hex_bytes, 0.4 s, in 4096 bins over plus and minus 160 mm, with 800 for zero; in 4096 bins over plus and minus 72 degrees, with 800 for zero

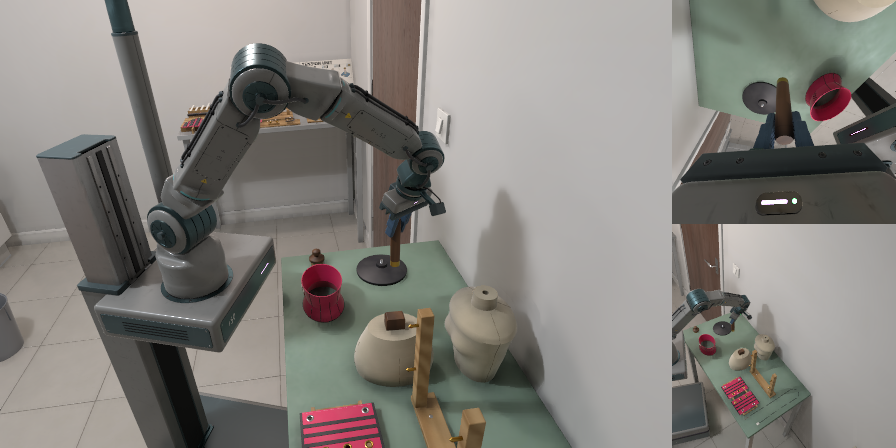R 117 533 894, -20 94 27, -80 0 -60, 23. Base. Camera 1569, -2 50 87, 100 5 0

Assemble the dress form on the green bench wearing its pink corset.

4BF57BA117398065ECE1A800800800
